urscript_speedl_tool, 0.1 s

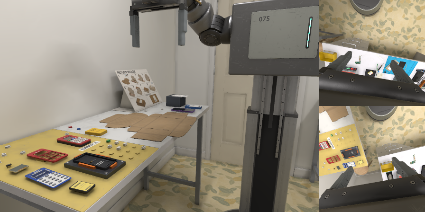R -4 -52 519, 0 100 1, 90 0 -44, 110. L 437 -29 299, 0 100 1, 90 0 -44, 110. Base. Camera 308, 0 20 98, 100 0 0

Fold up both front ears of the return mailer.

speedl(in_tool([0.000, 0.000, 0.000, 0.00, 0.00, 0.00]), a=5) # right
rq_move(0) # right
speedl(in_tool([0.000, 0.000, 0.000, 0.00, 0.00, 0.00]), a=5) # left
rq_move(0) # left
set_base([-0.004, 0.000, -0.09])
